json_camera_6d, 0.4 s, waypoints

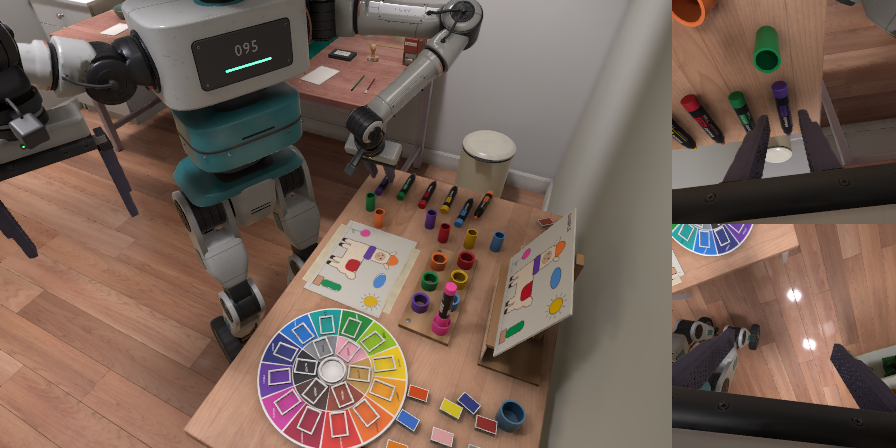R -368 3 615, 2 72 70, -81 42 -41, 128. L 126 -132 1143, 25 31 92, -89 -30 35, 38. Base. Camera 759, -2 -72 -70
{"right": {"position": [-0.368, 0.003, 0.615], "rotation": [0.585, 0.557, -0.590, -0.811, 0.422, -0.406], "gripper": 0.128}, "left": {"position": [0.126, -0.132, 1.143], "rotation": [-0.386, 0.901, -0.196, -0.887, -0.304, 0.347], "gripper": 0.038}, "base": [0.000, 0.000, 0.000]}

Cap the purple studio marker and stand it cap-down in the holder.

{"right": {"position": [-0.368, 0.003, 0.615], "rotation": [0.585, 0.557, -0.590, -0.811, 0.422, -0.406], "gripper": 0.128}, "left": {"position": [0.127, -0.109, 1.166], "rotation": [-0.386, 0.901, -0.197, -0.887, -0.305, 0.346], "gripper": 0.038}, "base": [0.000, 0.000, 0.000]}
